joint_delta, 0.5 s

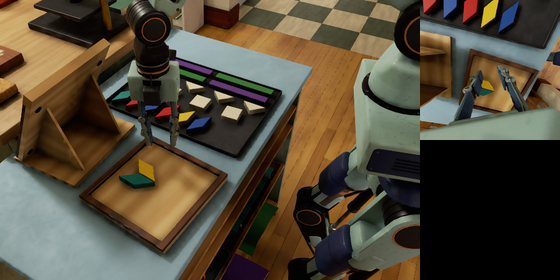R joints 14 45 31 105 -35 39 -65, 510 84 83, 1 0 -100, -98 -21 -1, 42. Torso joints 405. Base. Camera 253 678 689, 17 -70 -70, -97 -23 0

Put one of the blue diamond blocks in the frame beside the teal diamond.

R599443440607541421574497
